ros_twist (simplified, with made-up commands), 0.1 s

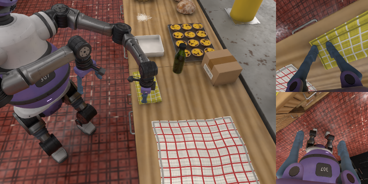R 437 88 174, 0 0 -100, 0 -100 0, 100. L 610 277 19, -4 -3 -100, -58 81 0, 24. Camera 986 -233 871, -39 48 -79, 77 64 0

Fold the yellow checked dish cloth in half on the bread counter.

right_twist: {linear: {x: 0.000, y: 0.000, z: 0.000}, angular: {x: 0.00, y: 0.00, z: 0.00}}
right_gripper: {position: 0.100}
left_twist: {linear: {x: -0.011, y: 0.013, z: -0.004}, angular: {x: 0.00, y: 0.00, z: 0.00}}
left_gripper: {position: 0.019}
